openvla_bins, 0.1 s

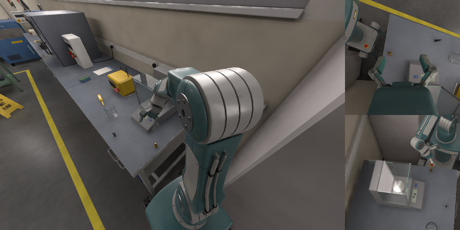R -129 55 578, -43 83 36, -85 -50 13, 70. Camera 664, 0 -69 -72

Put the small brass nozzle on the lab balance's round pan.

132 133 134 121 133 138 254
